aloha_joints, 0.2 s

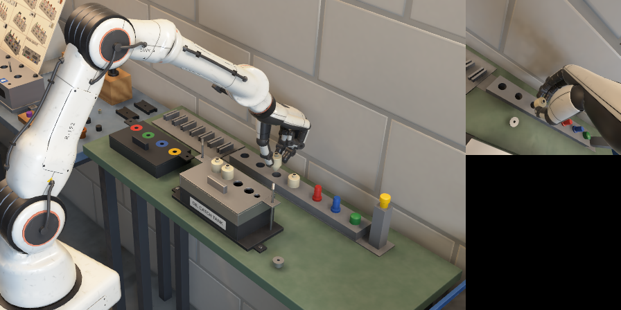R joints 14 25 101 -1 19 -10, 722 -144 89, 1 0 -100, 98 -22 1, 20, tips 21 45 176, 35 87 178, 9 87 178, -14 60 79, -31 59 72. Torso joints 505. Base. Camera -577 -896 1059, 69 47 -54, 57 -82 2
[0.253, 0.440, 1.757, -0.011, 0.339, -0.182, 0.15, 0.021, 0.045, 0.176, 0.035, 0.087, 0.178, 0.009, 0.087, 0.178, -0.014, 0.060, 0.079, -0.031, 0.059, 0.072, 0.505, 0.000, 0.000, 0.000]

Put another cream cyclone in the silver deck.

[0.264, 0.348, 1.832, -0.001, 0.364, -0.213, 0.04, 0.022, 0.059, 0.172, 0.033, 0.079, 0.175, 0.008, 0.080, 0.175, -0.015, 0.060, 0.079, -0.031, 0.059, 0.072, 0.505, 0.000, 0.000, 0.000]
